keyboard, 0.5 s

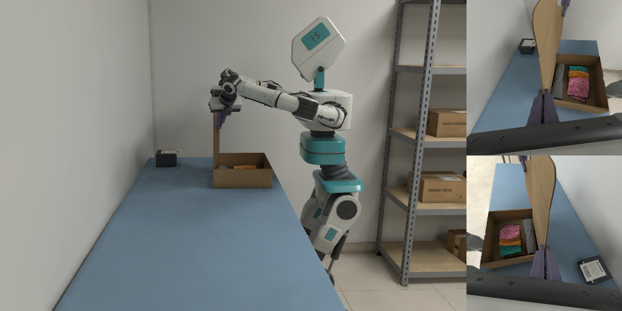R -83 304 2215, -19 74 -64, -96 -1 28, 2. L -66 304 1790, -24 74 63, 93 1 36, 3. Base. Camera 611, 0 24 97, 100 0 0

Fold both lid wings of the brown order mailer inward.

R> d17 s6 e14 j1 z2 L> d17 w8 q14 j1 z2
